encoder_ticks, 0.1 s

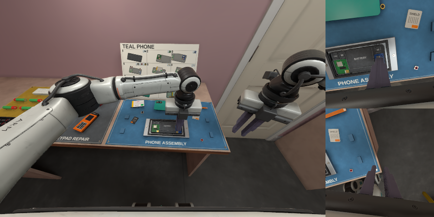R joints 123 68 -123 123 -81 82 -100, 367 -300 99, 1 0 -100, -47 -88 0, 21. L joints 82 -1 -88 80 82 -91 77, 423 -74 30, -1 0 -100, -5 -100 0, 0. Torso joints 347. Base. Head 0 48. Camera 145 1 472, 67 0 -74, 0 -100 0
3451,2818,654,3451,1131,2984,907,21,2978,2041,1052,2953,2983,1013,2922,0,347,0,0,2048,2049,2594

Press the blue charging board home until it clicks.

3450,2815,654,3443,1134,2984,901,21,2966,2042,1040,2954,2968,1028,2926,0,346,0,0,2048,2049,2594
